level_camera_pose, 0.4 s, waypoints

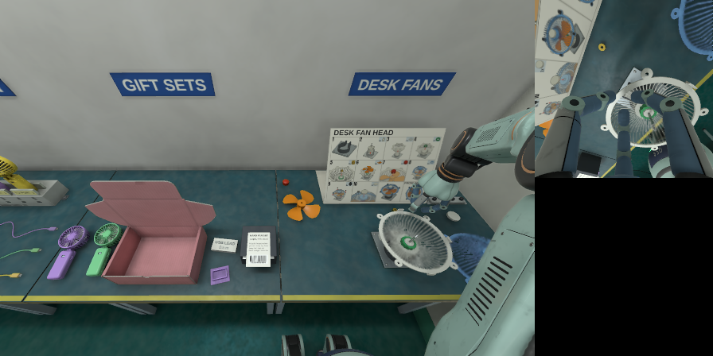R 502 547 370, 0 100 -1, 0 -1 -100, 26, tips 0 -22 146, 17 10 146, -18 10 146. Base. Camera 708, 0 74 67, 100 0 0
R625637343500600499500499400026t500500500i500500500m500500500 B500500500

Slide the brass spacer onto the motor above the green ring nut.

R633651361500600500538500408029t500499500i502501501m498501501
